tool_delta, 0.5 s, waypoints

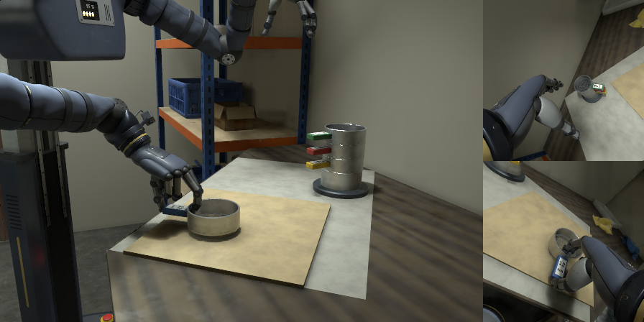R -125 303 758, 13 99 2, 94 -12 -32, 55, tips 15 12 125, 23 81 125, 7 81 125, -10 40 60, -21 40 54. L 118 -49 1078, 0 100 0, -95 0 32, 96, tips 15 12 123, 21 -106 124, 4 -106 125, -13 -107 122, -28 -104 102. Camera 348, 0 26 96, 100 -1 0

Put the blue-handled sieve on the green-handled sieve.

R504506462500500500486t502526495i499487498m499487497r500502497l500501497 L500500500
